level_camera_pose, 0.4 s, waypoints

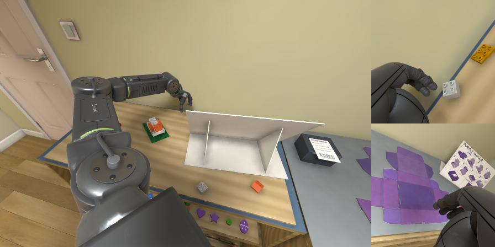R 570 234 -110, 0 100 0, 82 0 58, 81, tips 13 -10 103, 18 89 104, 3 90 105, -11 90 102, -24 88 86. L 0 462 643, 5 100 -4, -55 -1 -83, 64, tips 12 -1 104, 20 -78 105, 5 -78 105, -8 -33 55, -18 -33 50. Base. Head 55 42. Camera 571, 0 67 74, 100 0 0
R642558223500600500582500558081t500500500i500500500m500500500r500500500l500500500 L500615411505600496445499417064t500500500i500500500m500500500r500500500l500500500 B500500500 E500500

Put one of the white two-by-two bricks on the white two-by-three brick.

R642559223 L513624424500600500416500446064r500500499
